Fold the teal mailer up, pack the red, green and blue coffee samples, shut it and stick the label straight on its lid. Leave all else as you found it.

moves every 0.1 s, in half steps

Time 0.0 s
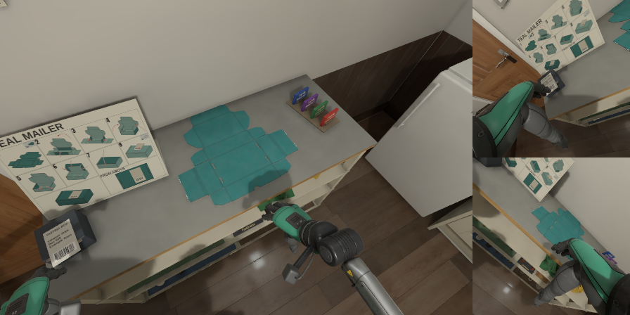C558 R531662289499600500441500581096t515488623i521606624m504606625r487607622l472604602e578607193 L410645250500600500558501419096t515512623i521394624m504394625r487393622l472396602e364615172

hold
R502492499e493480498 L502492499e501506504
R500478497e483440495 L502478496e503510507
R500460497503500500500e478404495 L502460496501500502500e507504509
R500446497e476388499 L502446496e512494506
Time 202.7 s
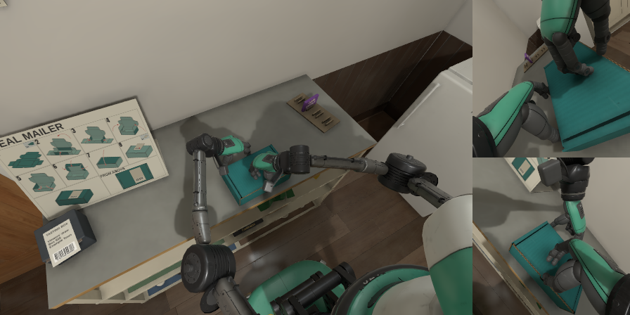C558 R523675335507600493428510569026t516528624i523569625m506569625r490540561l479540556e621647327 L502683361507599509416510446084t515503625i524404625m506404625r490460566l479460560e486640265

Li500501501
Ri501505501m500503501r500500502 Ll500501500
Ri501505501r500500502 Li500501500
Rr500500502
Ri501506501m500503501
hold
Ri501507501 Lt500501500i500501500
R498490501t500494500i501513500m500509500 L495486507t500496500i500507500m500506500
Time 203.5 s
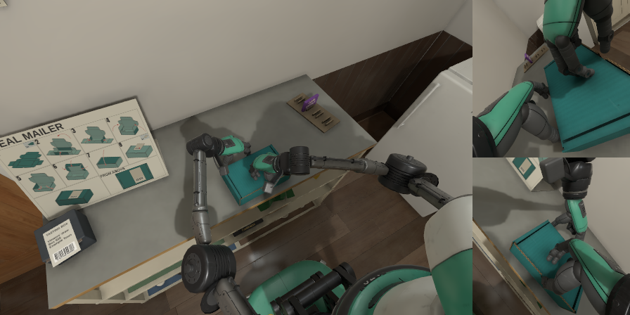C558 R524676335507599493428510569035t515521624i523571625m506572625r490540566l479539559e621647327 L503683361507599509416510446083t515503625i524405625m506404625r490460566l478461560e487640265

R498468501t500492500i501517500m500513500 L490462516t500490500i500512500m500512500
R503452507500494500500i500512500m500510500 L486436514502490503500i500512500m500512500
R511448517502482499500i499500500m500502500 L486420496505476506500t500491499i500512500m500512500
R519458523500474497500i499495500m500498500 L484420477507464509500t500491500i500512500m500512500
R521472527499468496500 L485428471507460509500t500490500i500511500m500512500
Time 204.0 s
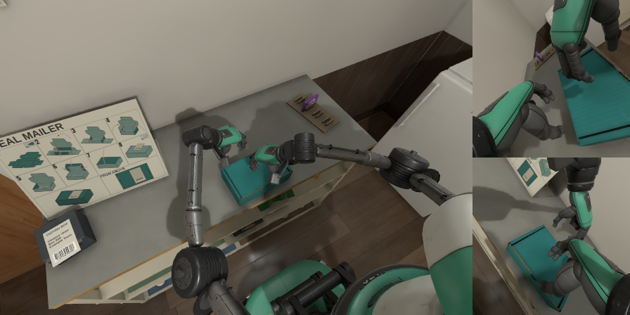C558 R525666338509599494422511561054t515514624i524583625m506582625r490540566l479539559e622643329 L499668362501599512424509435053t515490624i524423625m506421626r490460566l478461560e481638261

R522482531499466496500 L481448469505458506500t500489500i500505500m500505500
R523488535500464497500i500499500m500499500 L476464470504458502500t500490500i500504500m500505500
R525492534500464497500 L468480464503458500500t500497499i500503499m500504499r500500499e462504446
R523494532498464497500 L460486460503460498500t501487497i499510498m500510497r500500498l501499498
R523492532499466496500 L451490455502460496500t500498500i500500501m500501500r500499500l501500500
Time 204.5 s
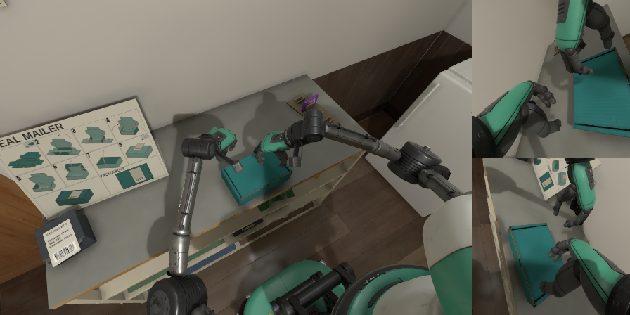C558 R531663346514599497407514534052t515513624i523581625m506580625r490540566l479539559e627639331 L492659353494599515452510413030t515477624i523432624m506432624r490460566l479461559e471640247

R522494531499466496500 L443492454503458495500t501491499i500503500m500503500r500499499l500500499
R525496531500464497500 L436492449503458495500t499503501i501495501m500496501r500500501l500500501
R525498531500464497500 L431494445503460495500
R525496531499464496500 L425494442503460495500m500497501
R522496531499466496500 L420496438505460493500i500499500
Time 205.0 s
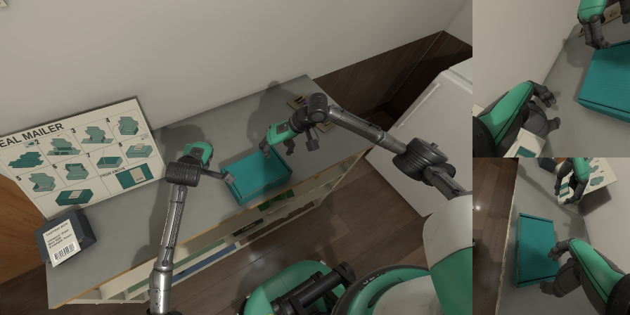C558 R537662354517598501402517504052t515513624i523581625m506580625r490540566l479539559e630636332 L476657340493598517486516402030t515475624i524430625m506431625r490460566l479461560e464640229

R523496532499466496500 L415496435505458493500
R523498532500464497500 L411496430505458493500
R525498531499464496500 L407496428503460495500
R524500530499464496500 L406496427503462495500
R524500530499464496500 L406498427503464495500e489452416
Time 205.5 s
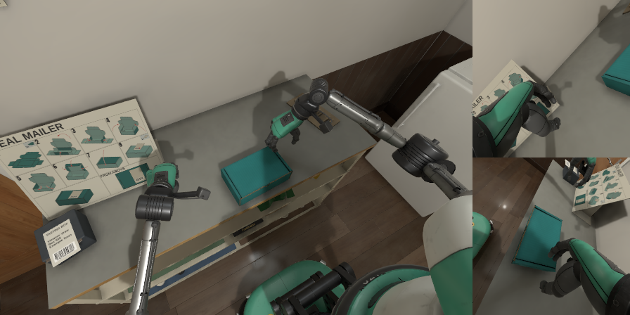C558 R543662362519598506406520474052t515513624i523581625m506580625r490540566l479539559e628633333 L453656322492598519522520405030t515476624i524430625m506430626r490460566l479461560e460635208

R523500532500466497500 L404498425503468495500e492440419
R522498528500470497500 L404498425503470498500e496428424
R517500522500476497500 L405500423501474502500
R510498512500484497500 L406502421502476506500
L409504422504478512500
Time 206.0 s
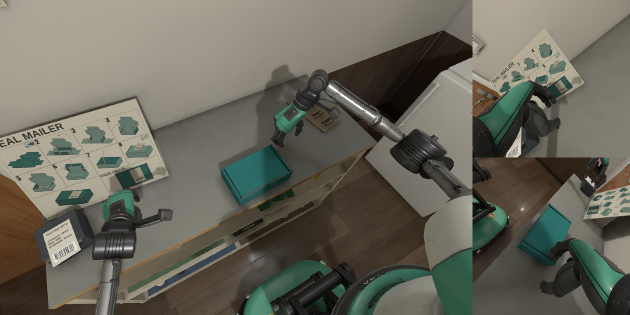C558 R548662369519598510415522452052t515513624i523581625m506580625r490540566l479539559e625630334 L429657303489597519545522414030t515476624i524430625m506430626r490460566l479461560e459615189

R501498502 L410504423507480518500
L412506422506482523500
L413510421508482527500
L415514419508482529500
L416518421509480531500
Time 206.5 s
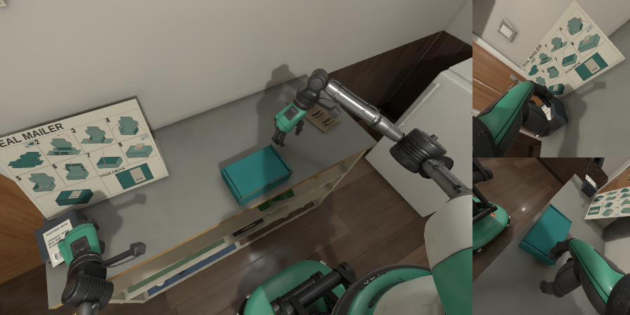C558 R548662369520597511415522452052t515513624i523581625m506580625r490540566l479539559e625630335 L406659283466592522553538424030t515476624i524430625m506430626r490460566l479461560e464593180

L417518425509480534500
L428524435512482537500
L442528447510484538500
L459534468516486536500
L474542493522490534500
